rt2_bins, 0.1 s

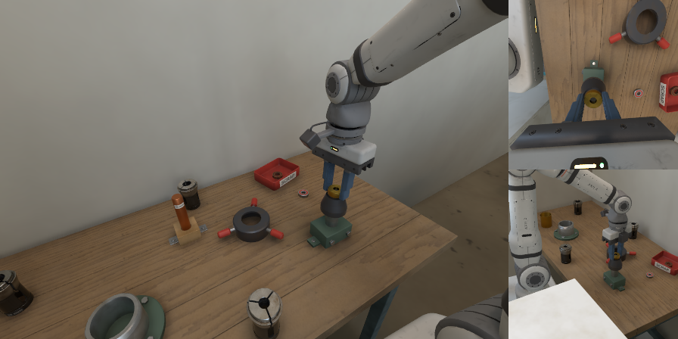R 388 -27 143, 0 1 -100, 97 23 0, 33. Base. Camera 67 271 468, 79 -28 -54, -38 -92 -7

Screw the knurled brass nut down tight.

0 128 128 128 127 128 86 253 128 128 128
